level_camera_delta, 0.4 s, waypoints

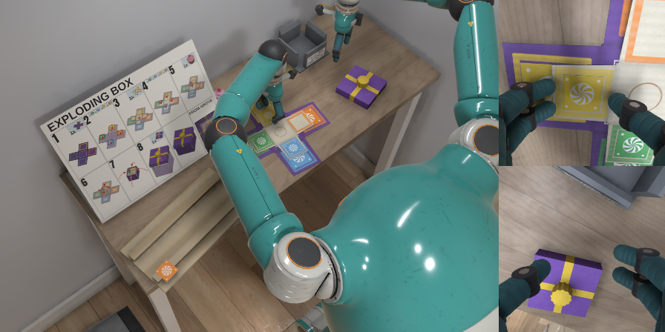R 255 1134 1092, 1 100 -1, 33 0 94, 57, tips 0 -38 145, 12 37 146, -12 37 146. L 52 1217 929, -1 100 1, 52 2 -86, 48, tips 0 33 145, 12 -32 146, -12 -32 147. Base. Camera 2021, 0 85 52, 100 0 0

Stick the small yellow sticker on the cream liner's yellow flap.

R500500500500500500501t500500500i500500500m500500500 L516504481491502496499t500500500i500500500m500501500 B500500500
